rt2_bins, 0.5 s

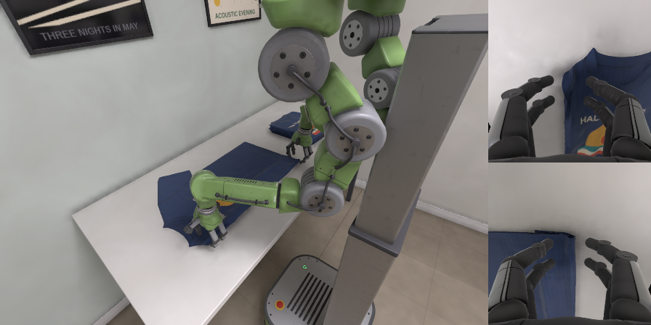R 325 -299 45, 16 0 -99, -99 0 -16, 49, tips 19 -32 147, 18 32 147, -18 33 147, -18 -33 147. L 327 302 46, 16 0 -99, 99 0 16, 49, tips 19 32 146, 18 -32 147, -18 -32 146, -18 32 146. Base. Camera -136 570 694, 57 -59 -57, -75 -65 -8

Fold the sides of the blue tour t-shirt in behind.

0 157 128 154 127 140 128 156 128 128 128 128 128 128 128 128 128 128 128 128 157 128 154 129 140 128 155 128 128 128 128 128 128 128 128 128 128 128 128 128 128 128
